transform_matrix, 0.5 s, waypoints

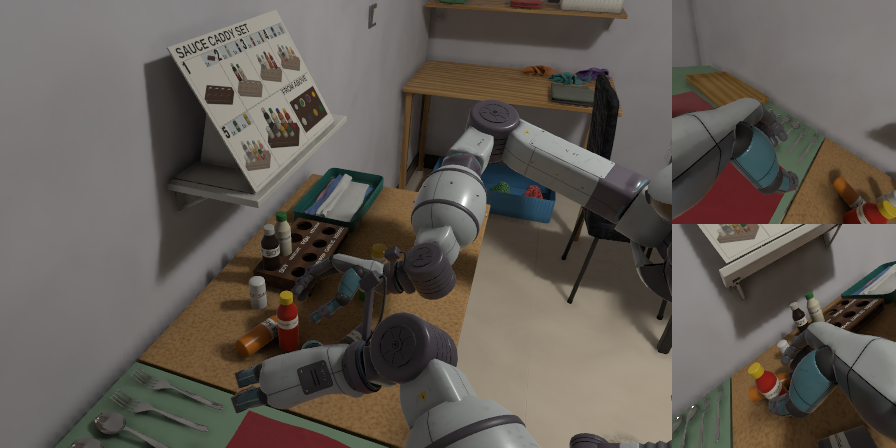R 808 96 97, 60 60 -52, 71 -71 0, 63, tips 21 16 153, 29 100 155, 6 100 154. L 754 345 180, 55 -45 -70, -64 -77 0, 61, tips 21 -17 154, 30 -98 155, 6 -98 154. Base. Camera 487 792 768, 30 -79 -53, -94 -35 0
right matrix: 0.371 0.707 0.602 0.808 0.369 -0.707 0.604 0.096 0.852 -0.002 -0.523 0.097; gripper: 0.063; thumb: 0.021 0.016 0.153; index: 0.029 0.100 0.155; middle: 0.006 0.100 0.154
left matrix: 0.543 -0.639 0.545 0.754 -0.449 -0.769 -0.455 0.345 0.710 0.002 -0.704 0.180; gripper: 0.061; thumb: 0.021 -0.017 0.154; index: 0.030 -0.098 0.155; middle: 0.006 -0.098 0.154
base: 0.000 0.000 0.000

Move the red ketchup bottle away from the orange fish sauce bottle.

right matrix: 0.363 0.708 0.606 0.838 0.368 -0.706 0.605 0.128 0.856 0.003 -0.517 0.078
left matrix: 0.542 -0.639 0.545 0.754 -0.449 -0.769 -0.455 0.345 0.710 0.002 -0.704 0.180
